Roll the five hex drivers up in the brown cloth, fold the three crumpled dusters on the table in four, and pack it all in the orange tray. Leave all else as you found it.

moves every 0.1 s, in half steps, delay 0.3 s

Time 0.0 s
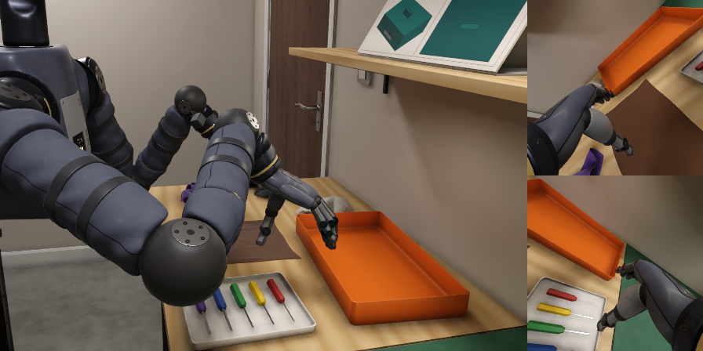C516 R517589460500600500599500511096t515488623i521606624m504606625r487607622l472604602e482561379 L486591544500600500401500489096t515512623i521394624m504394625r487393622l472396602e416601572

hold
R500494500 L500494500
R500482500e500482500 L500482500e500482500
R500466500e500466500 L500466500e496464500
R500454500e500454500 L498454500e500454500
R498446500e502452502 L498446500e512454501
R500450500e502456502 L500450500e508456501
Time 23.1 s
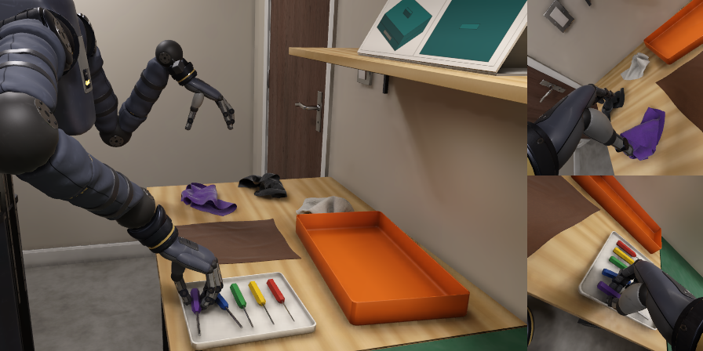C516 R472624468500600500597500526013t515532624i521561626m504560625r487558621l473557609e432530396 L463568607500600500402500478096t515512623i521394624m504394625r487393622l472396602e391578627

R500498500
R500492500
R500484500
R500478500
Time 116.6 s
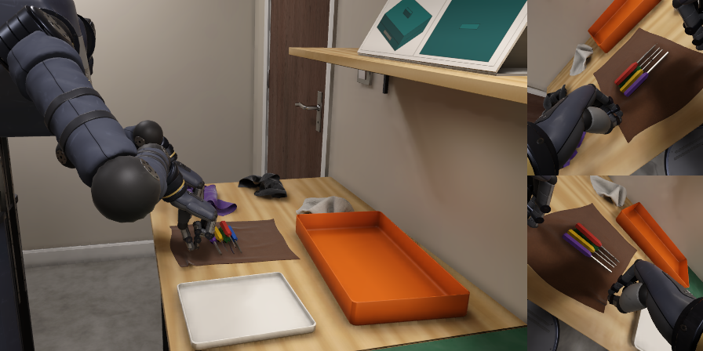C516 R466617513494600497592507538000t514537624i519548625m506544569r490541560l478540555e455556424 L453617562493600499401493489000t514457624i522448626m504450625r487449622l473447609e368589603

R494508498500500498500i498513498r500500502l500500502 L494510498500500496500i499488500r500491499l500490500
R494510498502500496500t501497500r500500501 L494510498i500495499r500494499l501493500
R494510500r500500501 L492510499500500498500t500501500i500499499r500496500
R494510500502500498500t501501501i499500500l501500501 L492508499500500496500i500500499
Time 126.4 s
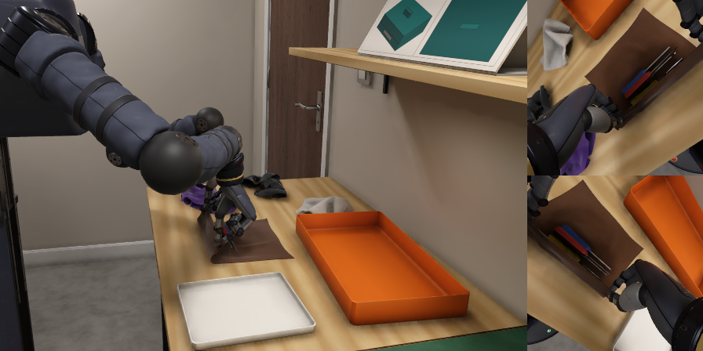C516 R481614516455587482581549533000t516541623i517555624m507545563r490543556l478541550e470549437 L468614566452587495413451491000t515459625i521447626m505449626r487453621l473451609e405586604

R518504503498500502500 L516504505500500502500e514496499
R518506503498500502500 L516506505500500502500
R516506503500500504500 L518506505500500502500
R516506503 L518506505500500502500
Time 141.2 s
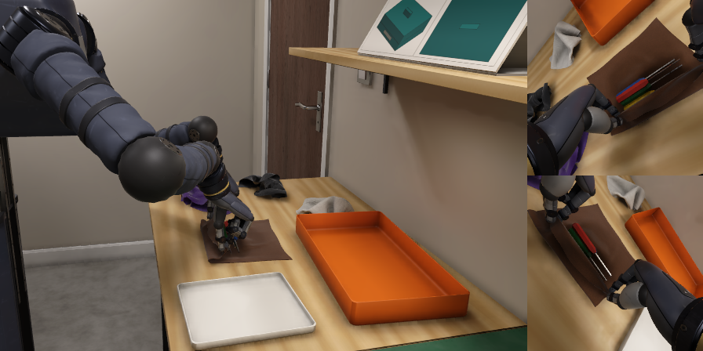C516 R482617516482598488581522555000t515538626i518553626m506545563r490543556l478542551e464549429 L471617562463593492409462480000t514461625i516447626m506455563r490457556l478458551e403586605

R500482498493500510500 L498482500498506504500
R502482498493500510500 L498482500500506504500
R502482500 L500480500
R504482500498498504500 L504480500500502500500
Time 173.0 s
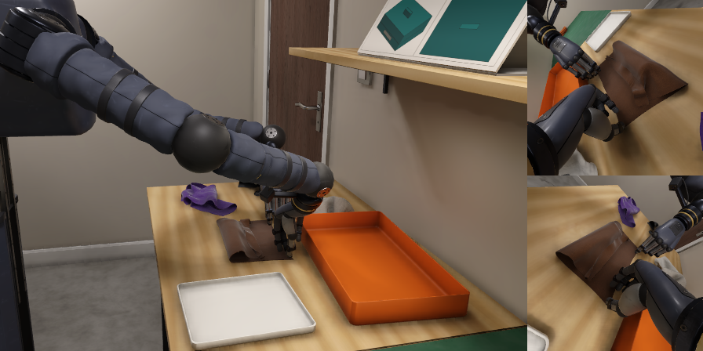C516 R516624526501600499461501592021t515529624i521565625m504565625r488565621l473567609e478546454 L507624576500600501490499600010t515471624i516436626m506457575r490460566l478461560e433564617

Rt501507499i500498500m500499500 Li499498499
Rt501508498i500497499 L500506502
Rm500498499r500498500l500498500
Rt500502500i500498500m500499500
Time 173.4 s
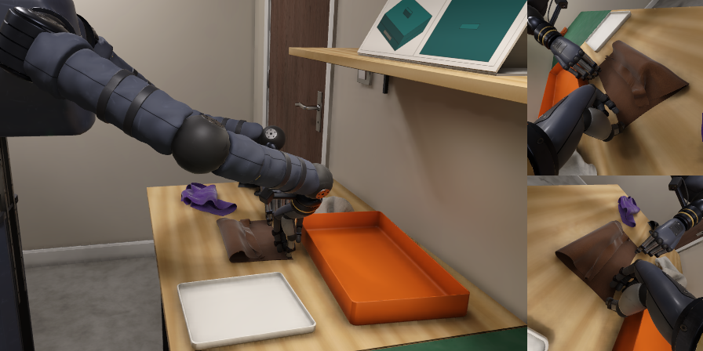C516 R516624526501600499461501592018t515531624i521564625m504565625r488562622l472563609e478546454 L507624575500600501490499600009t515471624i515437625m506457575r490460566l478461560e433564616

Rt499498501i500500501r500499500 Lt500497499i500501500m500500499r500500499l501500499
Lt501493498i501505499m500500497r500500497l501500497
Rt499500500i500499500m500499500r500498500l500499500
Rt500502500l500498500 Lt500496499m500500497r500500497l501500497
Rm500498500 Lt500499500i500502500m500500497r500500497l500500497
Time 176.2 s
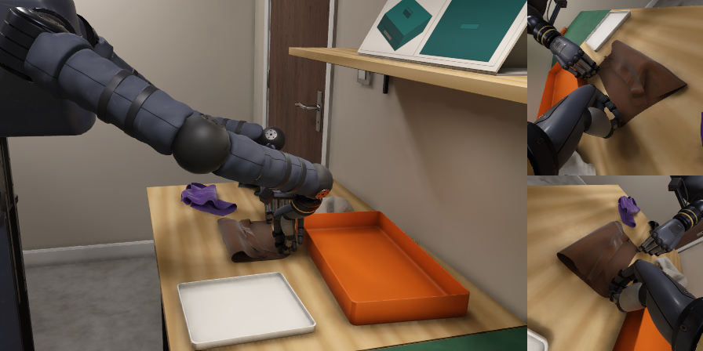C516 R516625526501600499461501592000t515544621i521556624m504555624r488553621l472556609e478546454 L506625576500600501490499600000t516458622i517446623m507455563r490457556l478458551e432565616

Li501504499
Lt501496499
hold
Li500504498
Lt500496499i500505498
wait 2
R500498500 L500496498
R500494500e506490498 L500492498
R500490502 L500490498
R500488502 L500490498
Lt499504502i499497502m500501511r500503510l501503509
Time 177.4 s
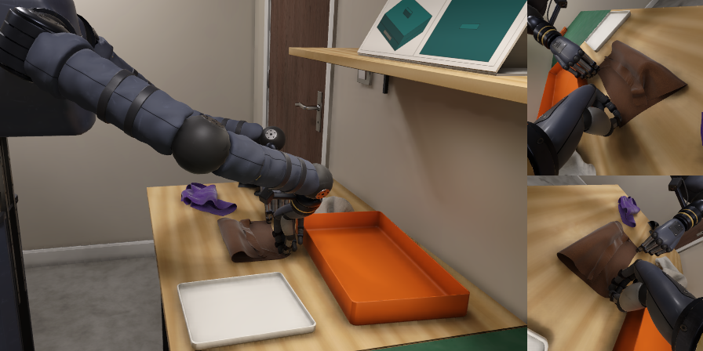C516 R516624526501600499460501592000t515544621i521556624m504555624r488553621l472556609e478545454 L506624575500600501490499600000t516457622i517446623m507455563r490457556l478458551e432564617

Lt499502502i499498502
Li500500502
Lt500498501i500503501
Lt500506500i499497500
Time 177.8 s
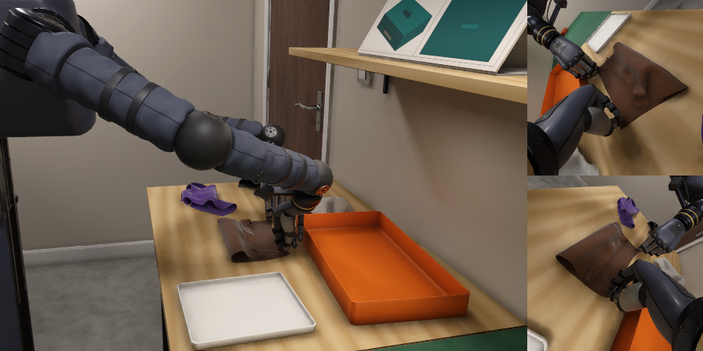C516 R516623526501600499461501592000t515544621i521556624m504555624r488553621l472556609e478544453 L506623575500600501490499600000t515459623i516444625m507457569r490460561l479461555e432564617

Rt501498501i500501500m500503501r500504500l500503500 Lt500514500i499488499
Rt500489502i500507501m500508501r500510500l499509500 Lt500514500
Rt500484502i500511501m500511501l500510500
Rt499485502i500510501m500509501r500510500l500508500
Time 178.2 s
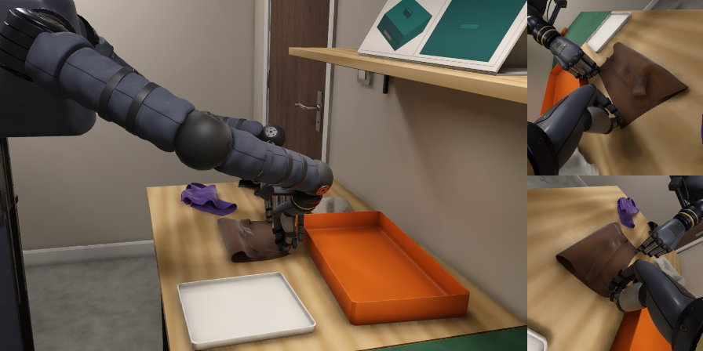C516 R516623526501600499461501592000t515544622i521556624m504555624r488553621l472556609e478544453 L507623575500600501490499600000t515462624i516444626m507456574r490460566l479461560e432564617

Rr500507500l501507500
hold
hold
hold
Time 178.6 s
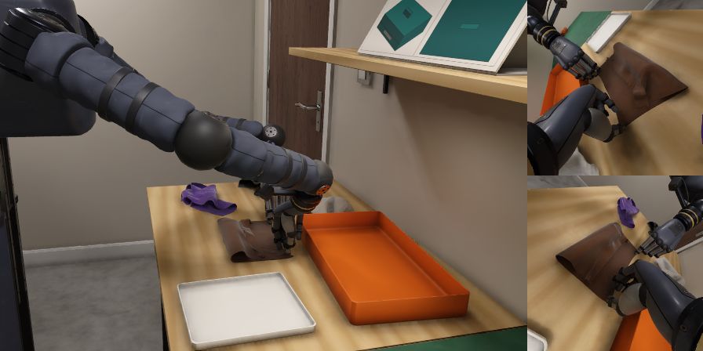C516 R516623526501600499461501592023t515528624i521566625m504566625r488565621l472566609e478544453 L507623575500600501490499600014t515473624i515433625m507456574r490460566l479461560e432564617

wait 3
R498500502 L500500498
R498502506 L500500496
R495504508 L498502494
R496504506 L499504492
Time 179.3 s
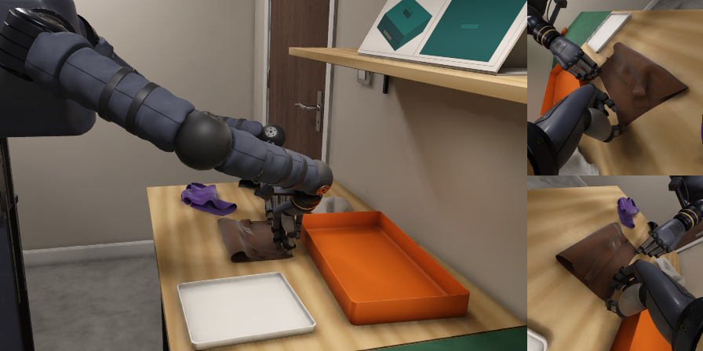C516 R516623526501600499461501592026t515526624i521567625m504567625r488568621l472570609e478544453 L507623575500600501490499600014t515474624i515433625m507456574r490460566l479461560e432564617

R496506506 L498506494
R498506504 L500508496
R500506502 L500508498
R500506500 L500506500
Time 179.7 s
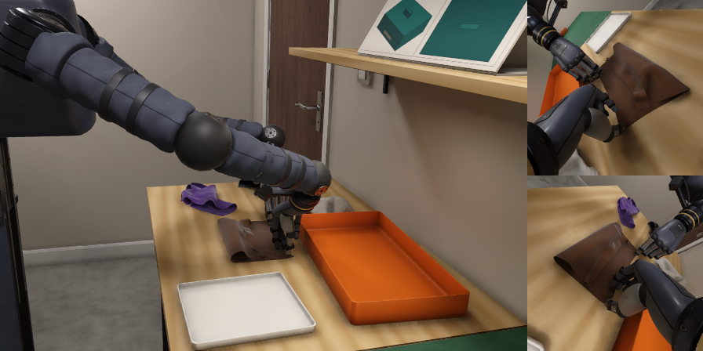C516 R515624528501600499461501592026t515526624i521567625m504567625r488568621l472570609e478545454 L506624574500600501490499600014t515474624i515433625m507456574r490460566l479461560e433565616

hold
L500506500
Rt501500500
hold
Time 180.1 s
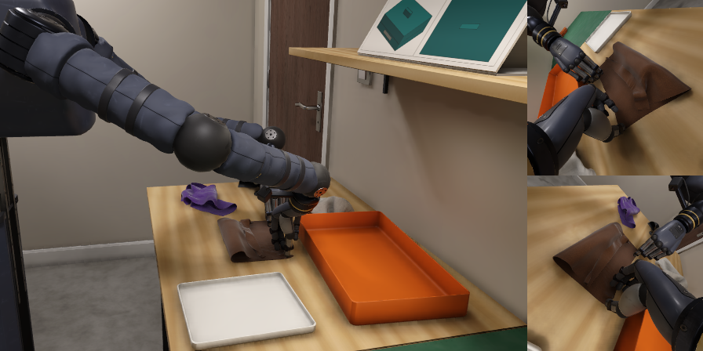C516 R515624528501600499461501592026t515526624i521567625m504567625r488568621l472570609e478546455 L507624573500600501490499600014t515474624i515434625m507456574r490460566l479461560e433565616

Rt501505500i500497500m500496500r500496500l500496500 Lt500494500i499502501
Rt500505500i500496500m500495500r500495500l500495500 Li500503501
Rt500505500l500494500 Lt500494500i500504500
Rt500504500i500496500m500495500r500495500l500494500 L500506502t500495500i501506500
Rt500504500i500496500m500495500r500495500l500494500 Lt500495500i501506500
Rt500504500i500495500m500495500r500495500l500494500 Lt500495500i501506500
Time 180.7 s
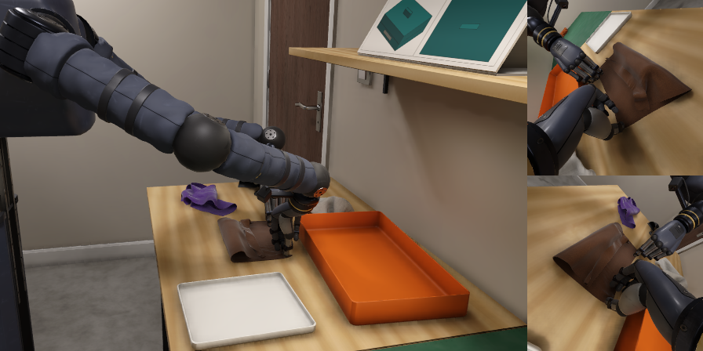C516 R515624528501600499461501592018t515530624i521564625m504562625r488564621l472565609e478546455 L506624573500600501490499600008t515468625i515436626m507456574r490460566l479461560e433565616

Rt500505500i500495500m500495500r500495500l500494500 Lt500495500i501508500
Rt500505500i500494500m500495500r500495500l501494500 Lt500495500i501508499
Rt500505500i500493500m500495500r500495500l501494500 Lt500495500i500503499
Rt500505500i500497499m500495500r500495500l500494500 Lt500494500
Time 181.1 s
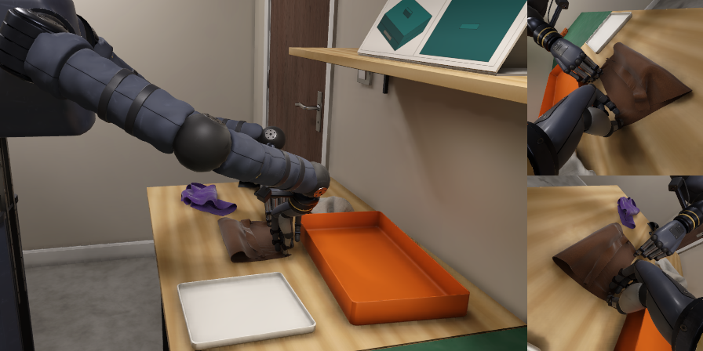C516 R515624528501600499461501592009t515535625i521561626m504557625r488558622l472557610e478546455 L507624573500600500490500600000t515463625i516439627m507456574r490460566l479461560e433565616

Rt500505500m500495500r500495500l500495500 Lt500494500
Rt500506500m500495500r500495500
Rt500506500m500496500r500495500 Lt501494497i502509497
Lt502480492i504524491m500500498r500499498l500499498
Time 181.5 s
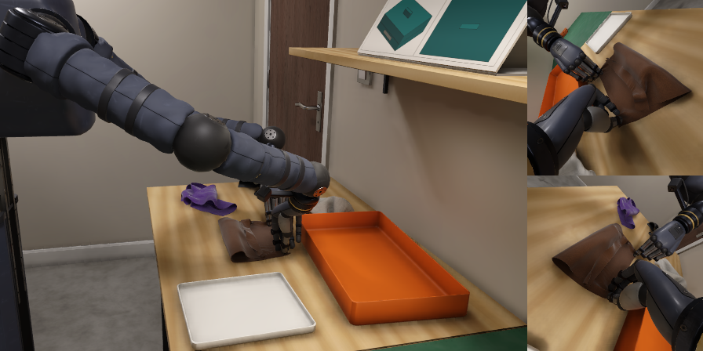C516 R515624528501600500461501592000t515540625i522560626m504551626r487552622l472550610e478546455 L506624573500600501490500600000t515457625i515440626m507456574r490460566l479461560e433565616

Rt500508497i499493498m500497498 Lt504468484i507536483m500500497r500500497l501500497
Rt502522491i499484495m501493496 Lt503465481i505538479m500500497r500500497l501500497
Rt504533483i498478492m501490494 Lm500500497r500500497l501500497
Rt504534482i498477491m501490495 Lm500500497r500500497
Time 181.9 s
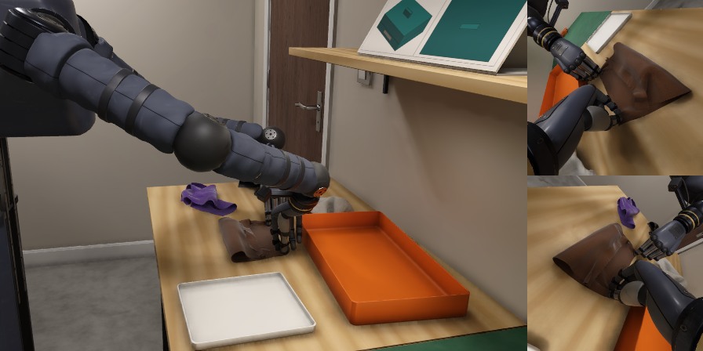C516 R515624528501600499461501592000t515545625i521560626m504548626r487547622l472549610e478546455 L507624573500600501490499600000t517455625i520442627m507456572r490460564l479461558e433565616

Lt505465481m500500497r500500497l500500498
Lm500500497r500500497l500500498
Rt504517489i495486493m501497498 Lm500500497l500500498
Rt504509494i496490495 Lm500500497r500499497l500499498
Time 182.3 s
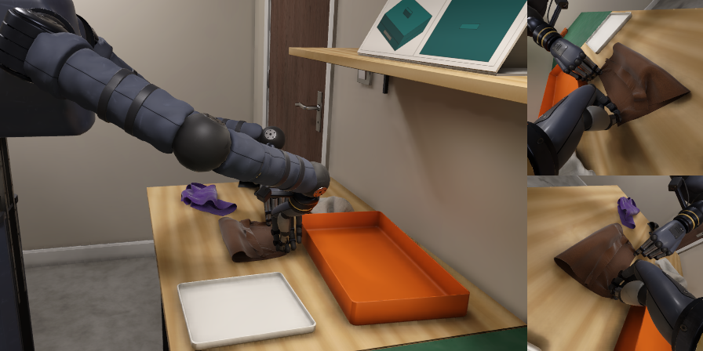C516 R515624528501600499461501592000t515561619i524552624m504541622r487547622l472549610e478546455 L506624573500600501490499600000t514455625i517442626m507456569r490460561l479461555e433565616

Lm500500497l500499498
Ri499489494
Ri496490495 Lm500499498r499499499l500499499
hold
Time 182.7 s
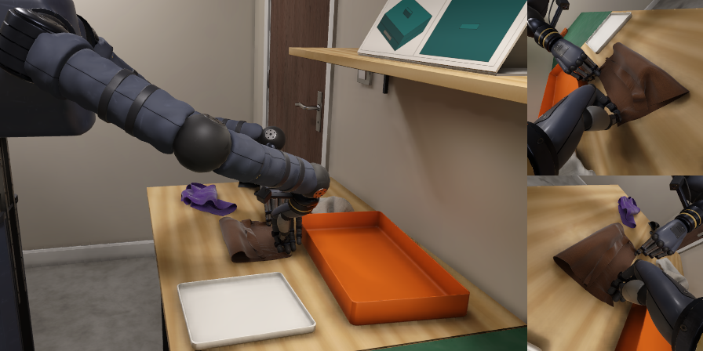C516 R515625528501600499461501592000t514570614i523548623m505539621r487547622l472549610e478546455 L506624573500600501490499600000t514455625i517442626m507456565r490459557l479460552e433565616

Rt507506497 Lr500498499l500499499
Ri501489495
hold
Rt507507496i501488495
Rt507507496
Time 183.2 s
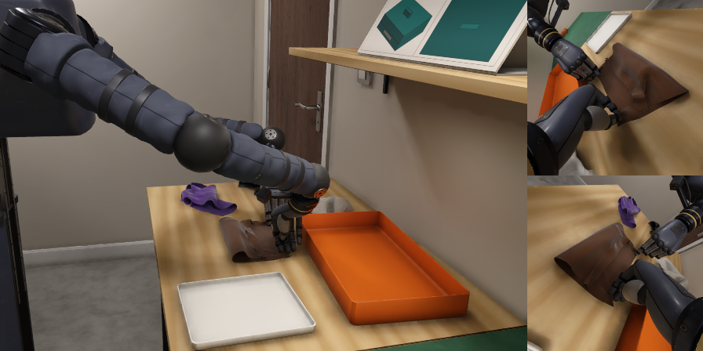C516 R515625528501600499461501592000t511570613i519549623m504540621r487547622l472549610e478546455 L506624573500600501490499600000t514455625i517442626m507455563r490457556l478458551e433565616

Ri500488494
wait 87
R500498500t506505497i499490495m500499499 L500504504t505467483i507536481
R500492500t505502499i499492496m500499500 L498500504t504470486i505533484
R498488498t504500500i498493497m500500501 L498496504t504472487i505530486
R496484498t503498501i497495498m500501501 L496490502t504474488i505529487
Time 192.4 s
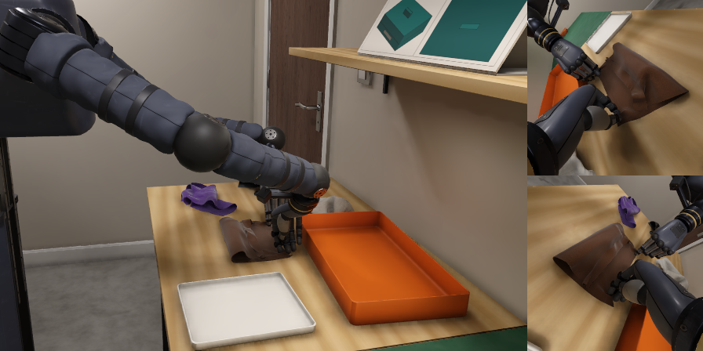C516 R515625528501600499461501592000t512571613i521548623m504540621r487547622l472549610e478546455 L506624573500600501490499600000t514455625i517442626m507455563r490457556l478458551e433565616

R496482498t504498502i498495498 L496486502t504475489i505528488
R496484500t504497503 L496486502t503476489i504527488
R496488500 L498490502t503477490i504526489
R498490500t504496502 L498492502i505525489
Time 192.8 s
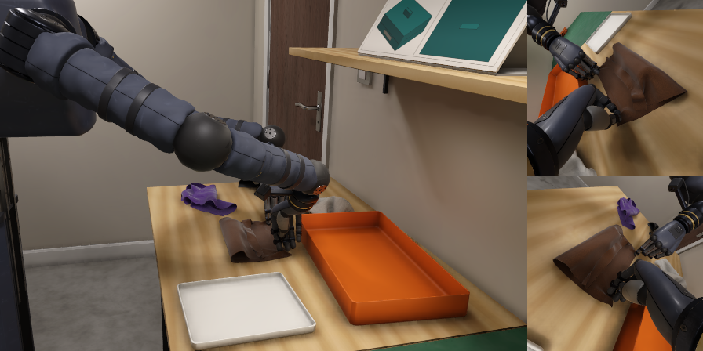C516 R514622528501600499461501592000t513570614i521548623m504540622r487547622l472549610e478544453 L506623573500600501490499600000t514456625i516442627m507455563r490457556l478458551e432565617

Rt504496502i499494498
Rm500501500 Lt503478490
Lt504478491i505524490
Rt504495503
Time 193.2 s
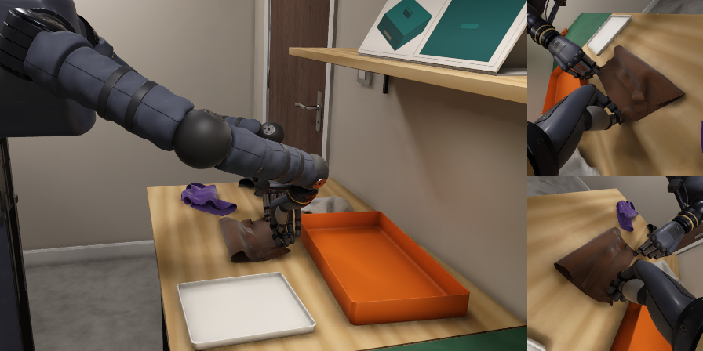C516 R514620528501600499461501592000t513570614i521549623m504540622r487547622l472549610e479543452 L505621574500600501490499600000t514456625i516442627m507455563r490457556l478458551e432565618

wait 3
R500498500t503491505i499497498m499504502r500503500l499502500
R500494500t502475510i499508501m499515504r500508500l498511501
R500492500t501462511i500520502m499529504r499526502l499523501
R500490498t499451511i501523502m499532504r499528501l501524500
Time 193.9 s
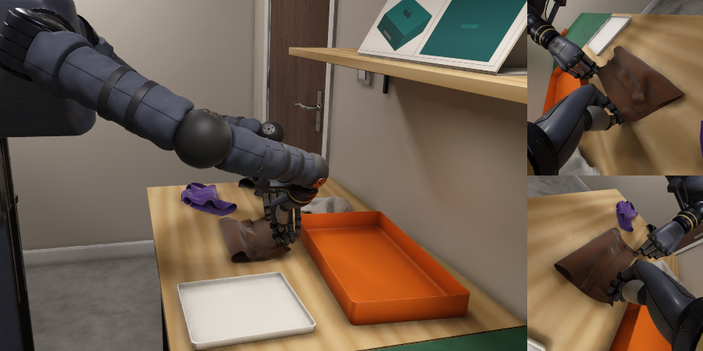C516 R514620528501600499461501592000t513569614i522549624m504540622r488547622l472549610e479543452 L505621574500600501490499600000t514456625i516443626m507455563r490457556l478458551e432565618

R500488498i499526502r500519499l502515499
R500488500t498452514i499529503r501506498l502507499
R500488500i498535504m499530511l501503499
R500488498t498454515i498541504m499530511
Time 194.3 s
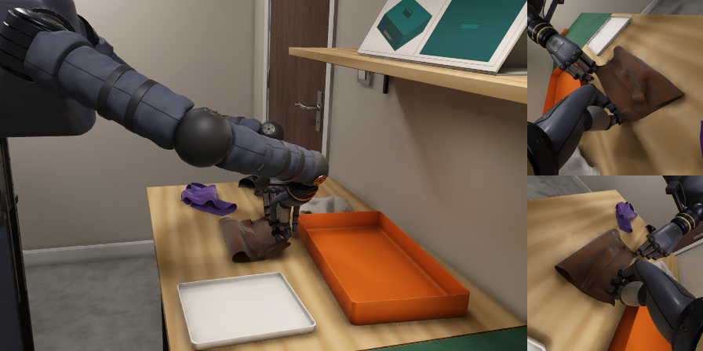C516 R514618528501600499460501592000t515568609i522550620m505542614r487575623l472574610e479542451 L505621574500600501490499600000t514456625i516442626m507455563r490457556l478458551e432565618

R500488498t498455516i497546504m498530511
R500490498t498455515i496548503m498531512
R500492500i495549503m499531513
R500494500i495549502
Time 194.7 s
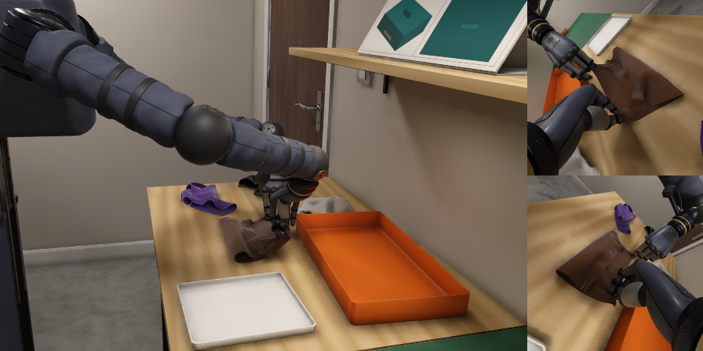C516 R514615528501600499461501592000t515567608i522552620m505542612r488575621l473576609e479541450 L505621574500600501490499600000t514456625i516442626m507455563r490457556l478458551e432565618

R500496500i494549501m498529511
Ri495549501m499531513
Ri494549500m498530513
Rt498455516i493549500m499531514
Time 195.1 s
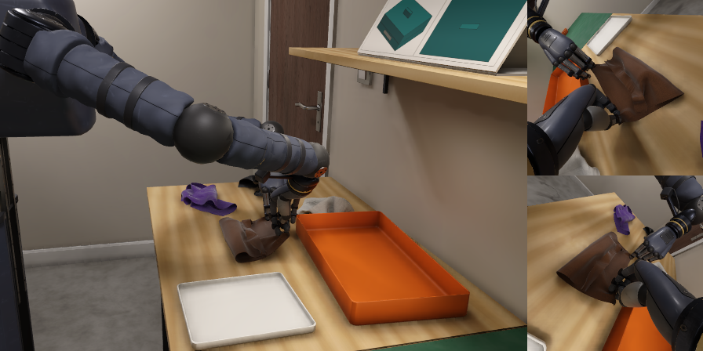C516 R514614528501600499461501592000t515568608i521554622m505542612r488575621l473577609e479540450 L505621574500600501490499600000t514456625i516443626m507455563r490457556l478458551e432565618

Rm497531514
Ri492549499m499531513
Ri491550499m498528511
Ri500521504m497526509
Rt496450517i500529505m498516505r500494498l500499500
Rt496439518i498539504m500504490r501478487l502485496
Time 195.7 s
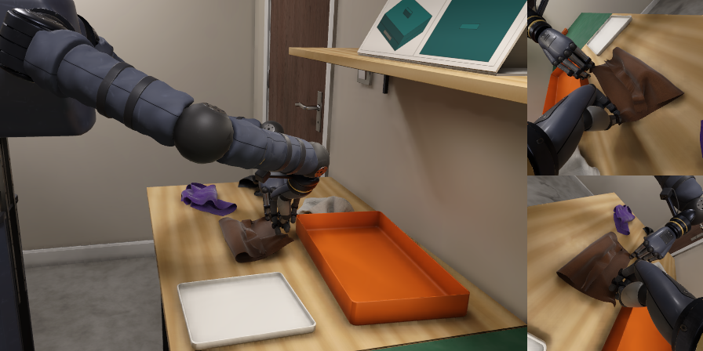C516 R514614528501600499461501592000t515568608i521555622m505542612r488575621l473577609e479540450 L505621574500600501490499600000t514456625i516443626m507455563r490457556l478458551e432565618

Rt498427517i497549503m501501474r502467467l506466481
Rt498431515i497544499m500503470r502473454l506466463
Rt501461497i496518496m500501478r502489461l503481459
Rm500500490r501499478l500495471
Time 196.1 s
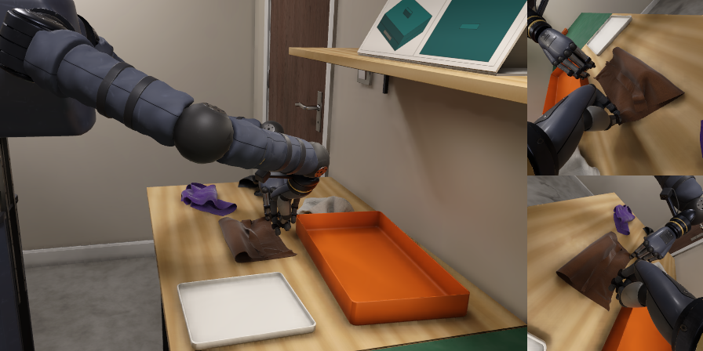C516 R514614528501600499461501592000t516548620i521578628m505544605r488559613l474567607e479540450 L505621574500600501490499600000t514456625i516443626m507455563r490457556l478458551e432565618

Ri497502499m500499496l500500489
hold
Rt500511501i499492502l501500498
Ri499488502
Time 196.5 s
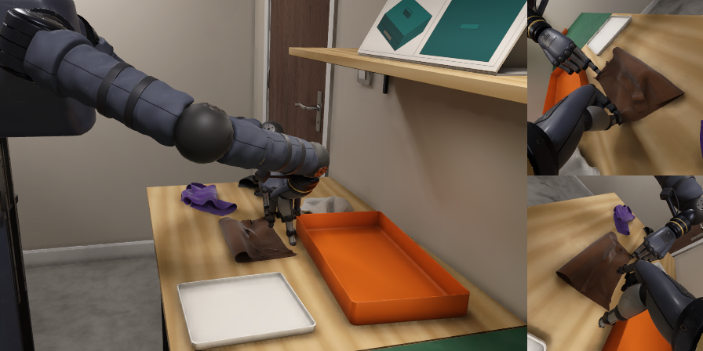C516 R514614528501600499461501592071t515489623i516606624m506544576r490540568l478539563e479540450 L505621574500600501490499600000t514456625i516443626m507455563r490457556l478458551e432565618

Rt500514501i499489501
R500500502t500512500i500488500l500500499
R502502502500502498500t500512500i500489500
R502502502502502496500t500512500i500489500
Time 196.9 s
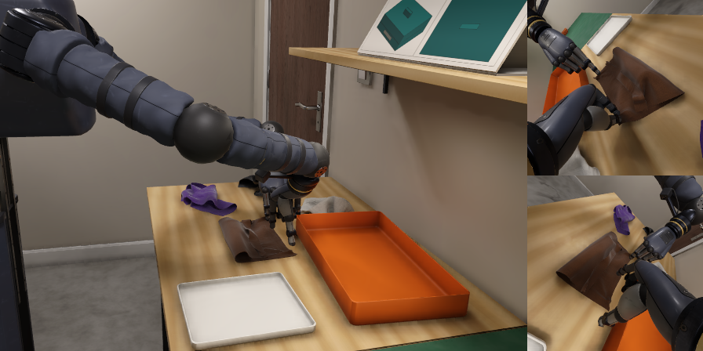C516 R514614528501600499461501592056t515498624i515596626m506543574r490540567l479539560e479540450 L505621574500600501490499600000t514456625i516443626m507455563r490457556l478458551e432565618

R502502502502502496500t500512500i500489500
R502502500500502496500t500510500i500489500
R502502500500502496500t500509500i500488500
R504502502500502496500t500508500i500489500e500496498
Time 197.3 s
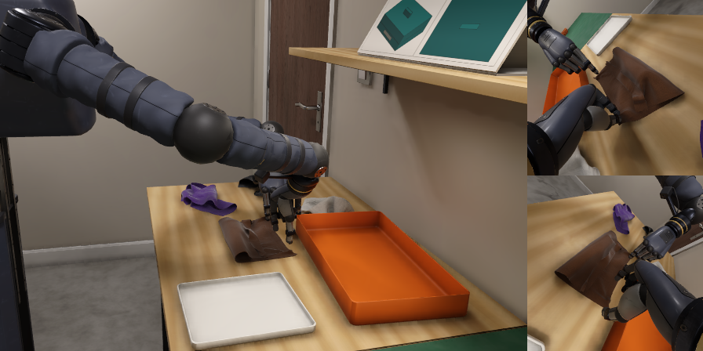C516 R514614528503600500461501592035t515513625i515583626m506543574r490540567l479539560e479541449 L505621574500600501490499600000t514456625i516443626m507455563r490457556l478458551e432565618

R504502502502502496500t500502500i500494500e502494498
R502502502502502496500t500504500i500496500
R502502502500502496500t500503499i500495499r500500499
R502502502500502496500t501512497i501487497m500500498r500500497l500501498 L500498500
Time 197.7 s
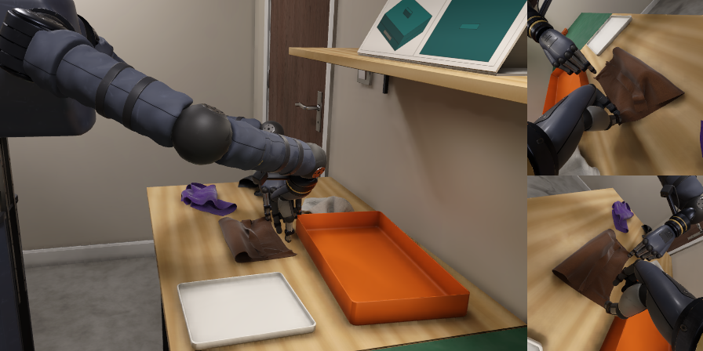C516 R515615528505600500463502593017t515524625i515569626m506543574r490540567l479539560e479540449 L505621574500600501490499600000t514456625i516443626m507455563r490457556l478458551e432565618

R504502502502502496500t500503499i500496499m501500500r500500499l500500499
R502502500502502496500t500499501i500503501m500500501r500500501
R502502500500502496500l500500501
R502504502500502496500
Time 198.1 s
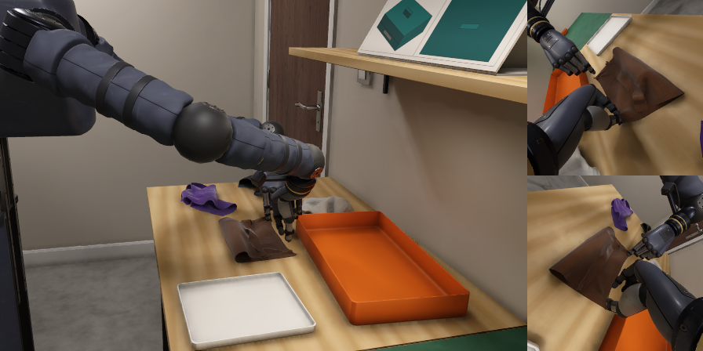C516 R516615529508600501464502593006t515531623i516560624m506543573r490540565l479539559e479540448 L505621574500600501490499600000t514456625i516443626m507455563r490457556l478458551e432565618

R502502504500502496500
R502502502500502496500
R502502500502502496500
R502502500
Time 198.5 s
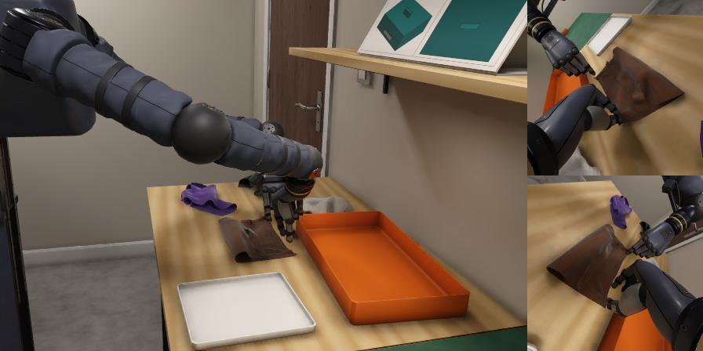C516 R516616529511599502466502594012t515527625i516565626m506543574r490540566l478539559e479540447 L505620574500600501490499600000t514456625i516443626m507455563r490457556l478458551e432565618

R500502502500500498500
hold
R500500502
hold
